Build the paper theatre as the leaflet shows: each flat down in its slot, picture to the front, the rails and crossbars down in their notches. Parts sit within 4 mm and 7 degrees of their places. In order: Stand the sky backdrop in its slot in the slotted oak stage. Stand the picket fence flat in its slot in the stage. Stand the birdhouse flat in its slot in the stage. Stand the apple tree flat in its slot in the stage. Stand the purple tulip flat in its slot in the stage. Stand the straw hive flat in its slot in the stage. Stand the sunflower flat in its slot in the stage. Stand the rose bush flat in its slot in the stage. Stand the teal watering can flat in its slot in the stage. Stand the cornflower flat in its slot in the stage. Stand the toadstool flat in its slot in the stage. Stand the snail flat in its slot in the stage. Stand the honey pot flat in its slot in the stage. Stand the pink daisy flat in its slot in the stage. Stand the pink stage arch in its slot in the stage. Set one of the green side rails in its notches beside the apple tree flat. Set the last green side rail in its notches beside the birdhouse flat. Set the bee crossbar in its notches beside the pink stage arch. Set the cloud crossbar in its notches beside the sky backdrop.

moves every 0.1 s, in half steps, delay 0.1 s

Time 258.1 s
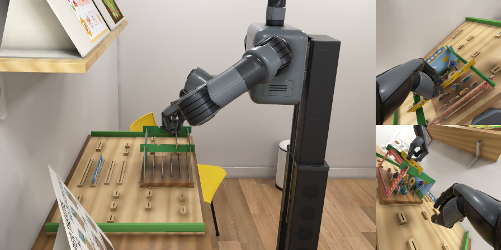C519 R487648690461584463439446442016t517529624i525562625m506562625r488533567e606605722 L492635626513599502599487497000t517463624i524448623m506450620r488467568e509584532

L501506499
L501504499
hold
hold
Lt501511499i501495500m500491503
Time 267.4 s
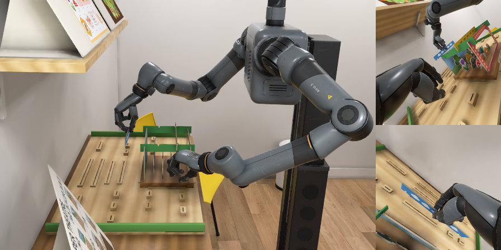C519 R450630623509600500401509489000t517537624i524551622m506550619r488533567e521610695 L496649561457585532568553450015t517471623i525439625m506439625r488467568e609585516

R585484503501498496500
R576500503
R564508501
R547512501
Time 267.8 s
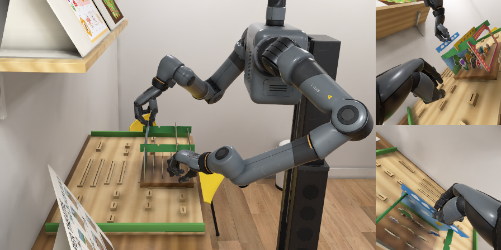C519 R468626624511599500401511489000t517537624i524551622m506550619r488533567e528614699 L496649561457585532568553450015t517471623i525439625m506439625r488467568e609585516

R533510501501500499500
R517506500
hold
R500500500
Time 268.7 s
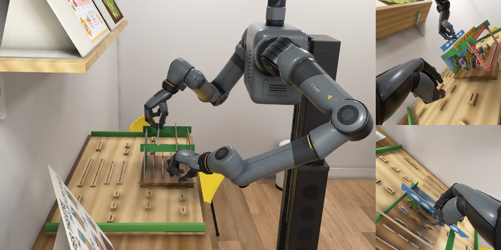C519 R475628624511599501401511488000t517537624i524551622m506550619r488533567e532616700 L496649561457585532568553450015t517471623i525439625m506439625r488467568e609585516

R500510503497496503500
R500510500
R500510500
R500512500
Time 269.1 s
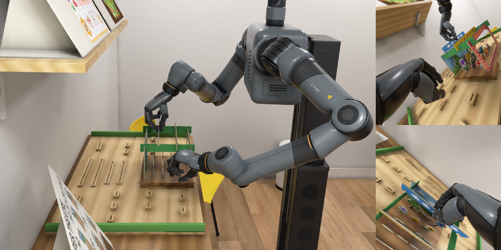C519 R475630624509600499402509485000t517537624i524551622m506550619r488533567e534616703 L496649561457585532568553450015t517471623i525439625m506439625r488467568e609585516

R500512500
R500510500
R500510500
R500510500
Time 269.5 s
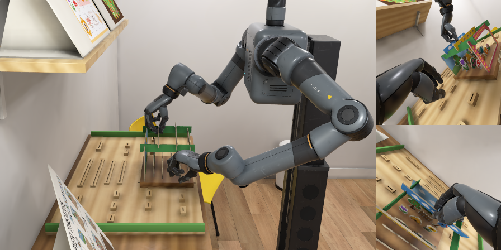C519 R475633624509600499402509485000t517537624i524551622m506550619r488533567e535617703 L496649561457585532568553450015t517471623i525439625m506439625r488467568e609585516

R500510500
R500508500
R501506501
hold
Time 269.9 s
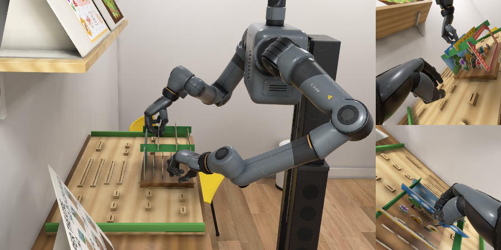C519 R475635624509600499401509485000t517537624i524551622m506550619r488533567e535617703 L496649561457585532568553450015t517471623i525439625m506439625r488467568e609585516

hold
hold
R499502501t500492500i501506501m500508504
Rt501490499m500509503
Rt502490499m500509503
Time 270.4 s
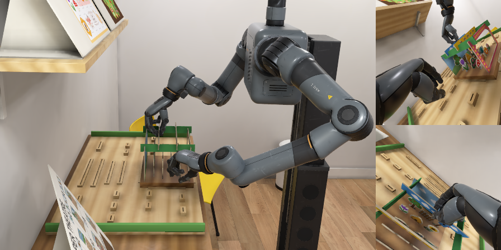C519 R475635624509600499401509485000t517536623i524552622m506551620r488533567e536617704 L496649561457585532568553450015t517471623i525439625m506439625r488467568e609585516

Rt500491500i501507501m500509503
Rt499498501m500504502
Rt499502501i500503501
Rm500499500
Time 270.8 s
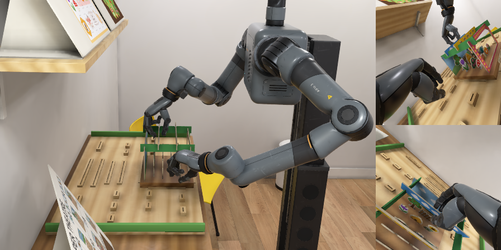C519 R475635624509600499402509485020t518525623i525561624m506562624r488533567e536617704 L496649561457585532568553450015t517471623i525439625m506439625r488467568e609585516

hold
hold
R500478500499496504500t499501500
R500454503496492510500e491490514
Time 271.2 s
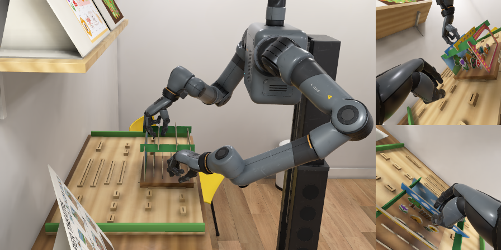C519 R475635624509600499402509485016t517529624i525561624m506561624r488533567e536617704 L496649561457585532568553450015t517471623i525439625m506439625r488467568e609585516

R499436518493488513500e494486531
R493432538493484516500e507484547
R486454565491482517500
R482482586490480518500
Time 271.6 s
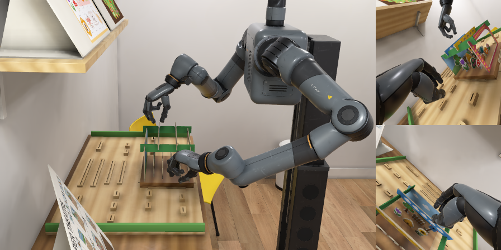C519 R473621630498600495403497475016t517529624i525561624m506561624r488533567e535614710 L496649561457585532568553450015t517471623i525439625m506439625r488467568e609585516

R483506596491480520500
R487520598491482520500
R494532593490482518500
R503542591489482520500
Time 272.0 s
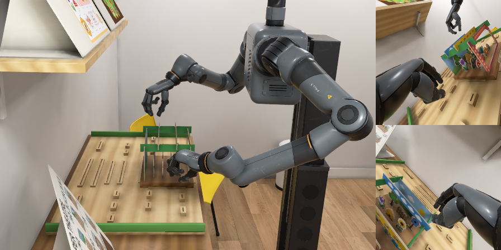C519 R470623650485598487409482462015t516529624i525561624m506561624r488533567e553609729 L496649561457585532568553450015t517471623i525439625m506439625r488467568e609585516

R514548588490482521500
R525552585491482520500
R537552579491482520500
R542552576491482520500
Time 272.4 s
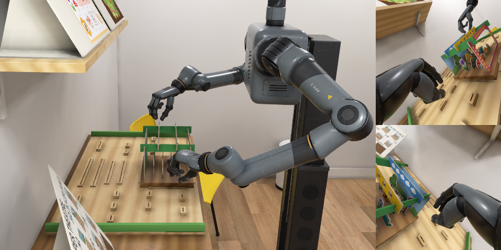C519 R473634668474594478420466451015t516529624i525561624m506561624r488533567e576596742 L496649561457585532568553450015t517471623i525439625m506439625r488467568e609585516

R544550572490482518500
R542544565491484517500
R538536558493486516500
R531530548493488513500
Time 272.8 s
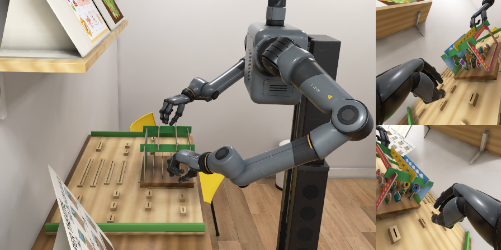C519 R482643683464588468432452444015t516529624i525561624m506561624r488533567e587577749 L496649561457585532568553450015t517471623i525439625m506439625r488467568e609585516

R523522534494490508500
R516516524497494506500
R507508513
R503502503
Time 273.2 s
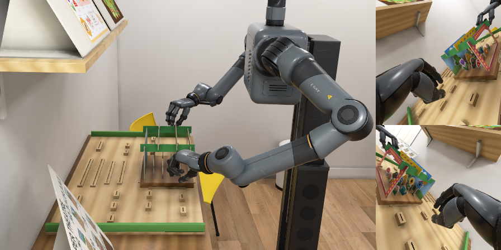C519 R487648690461584463439446442015t516529624i525561624m506561624r488533567e584568752 L496649561457585532568553450015t517471623i525439625m506439625r488467568e609585516

hold
hold
hold
hold
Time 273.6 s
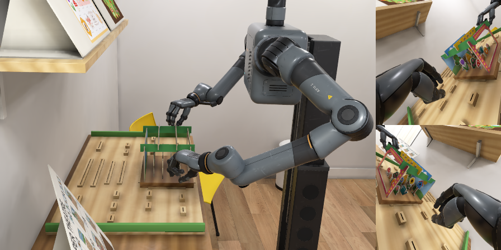C519 R487648690461585463439447442015t516529624i525561624m506561624r488533567e584568752 L496649561457585532568553450015t517471623i525439625m506439625r488467568e609585516

hold
hold
hold
hold
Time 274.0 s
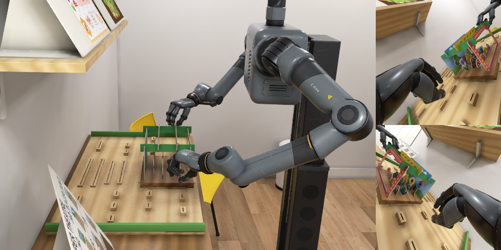C519 R487648690461585463439447442015t516529624i525561624m506561624r488533567e584568752 L496649561457585532568553450015t517471623i525439625m506439625r488467568e609585516

done
